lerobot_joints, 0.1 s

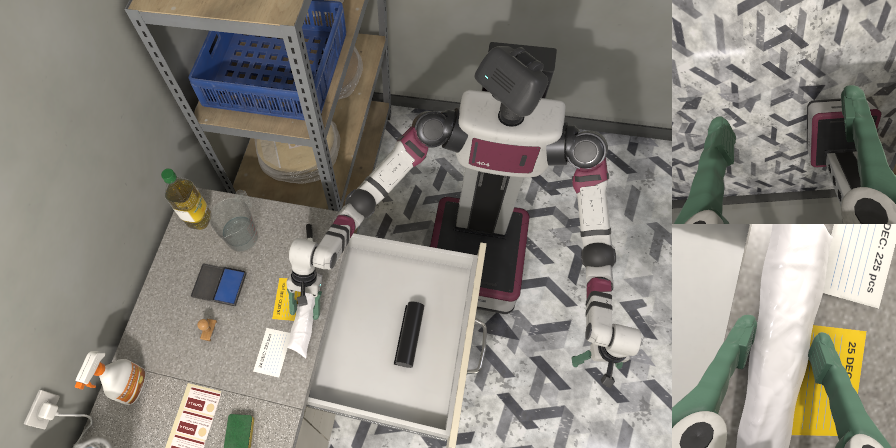R joints 54 43 58 38 -89 -6, 623 -464 197, 47 0 -88, 0 -100 0, 51. L joints 50 24 58 25 -106 14, 560 345 73, 3 -3 -100, 19 -98 4, 100. Torso joints 679. Camera 1061 -80 1742, -41 -21 -89, -24 96 -11
{"right_j1.pos": 54.4, "right_j2.pos": 42.8, "right_j3.pos": 57.7, "right_j4.pos": 37.9, "right_j5.pos": -89.1, "right_j6.pos": -5.9, "right_grip.pos": 51, "left_j1.pos": 49.6, "left_j2.pos": 24.0, "left_j3.pos": 57.8, "left_j4.pos": 24.6, "left_j5.pos": -106.4, "left_j6.pos": 13.6, "left_grip.pos": 100, "t1.pos": 678.7}

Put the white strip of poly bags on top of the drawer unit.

{"right_j1.pos": 54.1, "right_j2.pos": 42.6, "right_j3.pos": 57.7, "right_j4.pos": 37.7, "right_j5.pos": -88.7, "right_j6.pos": -5.8, "right_grip.pos": 42, "left_j1.pos": 49.6, "left_j2.pos": 24.0, "left_j3.pos": 57.9, "left_j4.pos": 24.7, "left_j5.pos": -106.4, "left_j6.pos": 13.6, "left_grip.pos": 100, "t1.pos": 678.7}
